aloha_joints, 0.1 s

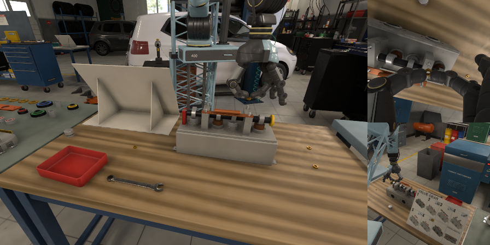R joints 22 37 29 105 -26 43 -61, 712 2 192, 1 0 -100, 14 99 0, 6, tips 0 -16 158, 30 96 175, 0 13 160, -30 98 175. Torso joints 579. Base. Camera 1221 -312 394, -87 16 -47, 18 98 0
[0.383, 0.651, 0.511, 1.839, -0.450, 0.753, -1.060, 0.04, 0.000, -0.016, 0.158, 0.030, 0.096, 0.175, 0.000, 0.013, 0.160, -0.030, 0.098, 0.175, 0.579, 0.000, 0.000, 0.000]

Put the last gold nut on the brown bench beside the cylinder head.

[0.386, 0.637, 0.517, 1.849, -0.440, 0.748, -1.054, 0.00, 0.000, -0.013, 0.157, 0.030, 0.098, 0.174, 0.000, 0.007, 0.157, -0.030, 0.099, 0.174, 0.579, 0.000, 0.000, 0.000]
